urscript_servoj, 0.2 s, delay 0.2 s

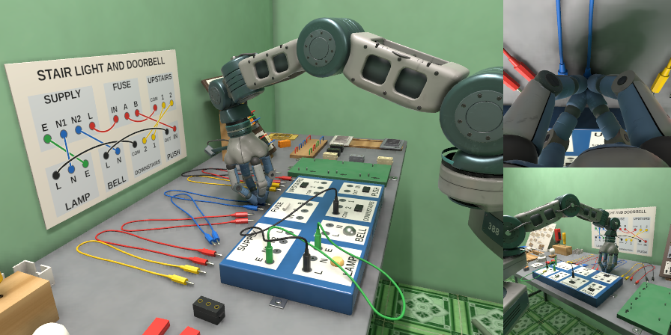R joints 3 46 62 54 17 77 102, 496 -379 25, -21 13 -97, -96 -23 17, 2, tips 0 -12 158, 13 0 159, 0 9 157, -10 0 157. Torso joints 571. Base. Camera 651 449 396, -16 -93 -33, -98 18 -5
servoj([0.0521, 0.8011, 1.0904, 0.9415, 0.3027, 1.3380, 1.7819])
rq_move(252)
set_thumb([0.000, -0.012, 0.158])
set_index([0.013, 0.000, 0.159])
set_middle([0.000, 0.009, 0.157])
set_ring([-0.010, 0.000, 0.157])
set_torso([0.571])
set_base([0.000, 0.000, 0.0000])

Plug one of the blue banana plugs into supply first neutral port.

servoj([0.0478, 0.8086, 1.0588, 0.9548, 0.3097, 1.3515, 1.7704])
rq_move(255)
set_thumb([0.000, 0.011, 0.144])
set_index([-0.019, 0.000, 0.137])
set_middle([0.000, -0.019, 0.137])
set_ring([0.018, 0.000, 0.137])
set_base([0.000, 0.000, -0.0003])
